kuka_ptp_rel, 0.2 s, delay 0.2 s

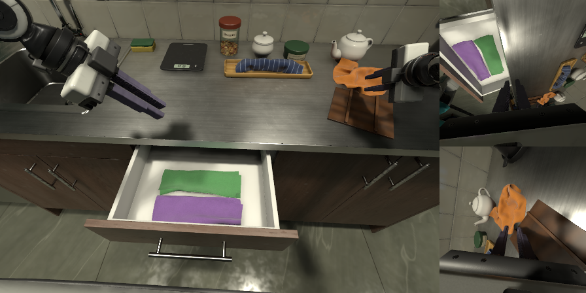R joints 66 57 -64 79 52 -50 113, 703 -438 979, 74 -9 -66, -67 -10 -74, 24. L joints 75 61 -64 109 103 -70 -50, 484 163 1038, 21 -57 -80, 97 0 25, 16. Torso joints 382. Base. Head 3 52. Camera 145 4 1344, 61 3 -79, 5 -100 0

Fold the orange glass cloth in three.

R: PTP_REL {A1 -0.80, A2 -0.07, A3 0.74, A4 0.08, A5 -0.72, A6 0.37, A7 3.19}
L: PTP_REL {A1 0.02, A2 0.00, A3 0.01, A4 0.06, A5 -0.02, A6 -0.01, A7 0.06}
